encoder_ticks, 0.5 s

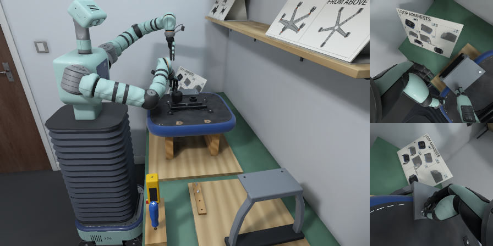R joints 74 13 -54 91 78 -90 54, 440 149 275, 0 0 -100, 57 82 0, 5, tips 12 30 105, 20 48 106, 5 47 106. L joints 97 84 -67 102 -108 124 -85, 440 269 452, 6 -68 -73, 7 -73 68, 52, tips 12 -7 104, 18 -72 105, 3 -71 105. Torso joints 297. Base. Camera 472 -1149 767, 3 88 -48, 100 -3 0
2892,2191,1435,3087,2936,1024,2667,5,12,30,105,20,48,106,5,47,106,3148,3008,1291,3211,814,3457,1086,52,12,-7,104,18,-72,105,3,-71,105,297,0,0,2048

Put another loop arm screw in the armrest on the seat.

2889,2186,1432,3078,2928,1031,2661,3,13,31,104,20,47,105,5,46,105,3148,3008,1291,3211,814,3457,1086,52,12,-7,104,18,-72,105,3,-71,105,297,0,0,2048
